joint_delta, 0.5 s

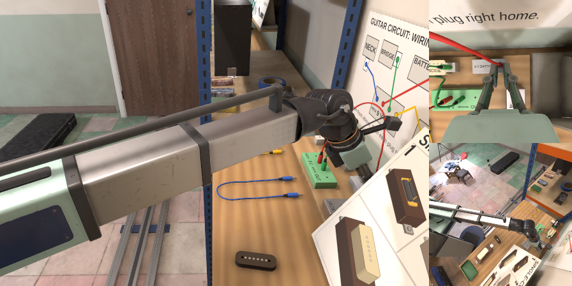R joints 82 92 151 159 -18 -62 33, 110 -883 75, -20 -53 -82, -94 35 0, 11. Torso joints 642. Base. Camera -258 -369 510, 79 -30 -53, -36 -93 -1

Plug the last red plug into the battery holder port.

R500493500500499506503489 B500500500
